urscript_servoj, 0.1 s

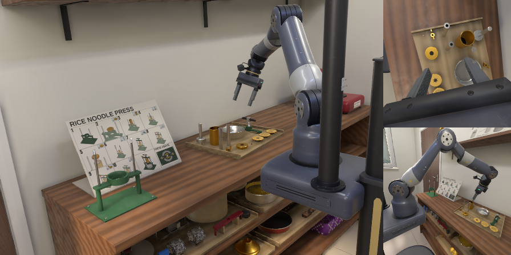R joints 36 48 62 24 75 37, 554 -243 222, 18 36 -91, 96 13 24, 70. Torso joints 573. Base. Camera -468 1009 597, 71 -64 -29, -68 -73 -7
servoj([0.6197, 0.8405, 1.0893, 0.4272, 1.3019, 0.6434])
rq_move(93)
set_torso([0.573])
set_base([0.000, 0.000, 0.0000])

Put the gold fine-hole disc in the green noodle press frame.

servoj([0.6411, 0.9364, 1.0368, 0.2967, 1.2154, 0.5311])
set_base([0.000, 0.000, 0.0006])
